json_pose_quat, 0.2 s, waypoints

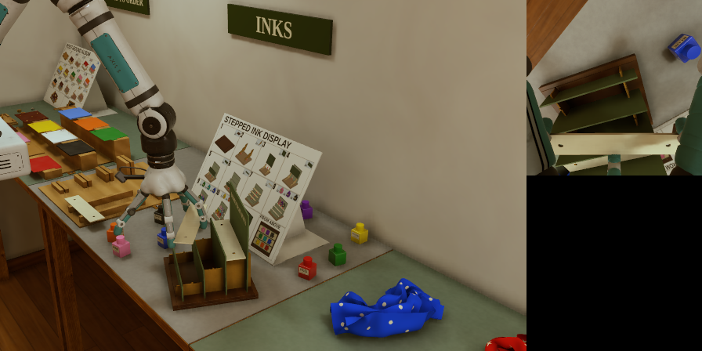R 405 -295 990, 4 -1 -100, 100 -6 4, 158, tips 0 -118 127, 111 -36 130, 53 72 147, -48 66 146, -86 -28 147. Base. Camera -112 -1412 1617, 53 75 -38, 82 -57 0
{"arm": {"position": [0.405, -0.295, 0.990], "rotation": [0.015, 0.729, 0.684, 0.010], "gripper": 0.158, "thumb": [0.000, -0.118, 0.127], "index": [0.111, -0.036, 0.130], "middle": [0.053, 0.072, 0.147], "ring": [-0.048, 0.066, 0.146], "little": [-0.086, -0.028, 0.147]}, "base": [0.000, 0.000, 0.000]}

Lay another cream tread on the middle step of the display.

{"arm": {"position": [0.392, -0.334, 0.981], "rotation": [0.024, 0.646, 0.763, 0.008], "index": [0.111, -0.037, 0.129], "middle": [0.049, 0.076, 0.147], "ring": [-0.039, 0.054, 0.149], "little": [-0.089, -0.024, 0.147]}}
